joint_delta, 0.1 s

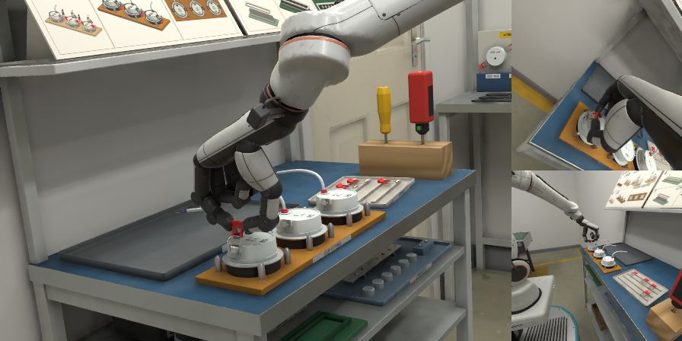R joints -49 -2 115 -55 51 47, 496 341 75, 7 -9 -99, 98 19 5, 5, tips 24 46 155, 25 84 157, 9 62 103, -14 57 92, -30 56 83. Torso joints 288. Base. Camera -223 966 372, 72 -66 -22, -69 -72 -9

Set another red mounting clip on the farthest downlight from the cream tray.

R500500500500500500498t500501500i500499500m500500500r500500499l500500500 B500500500
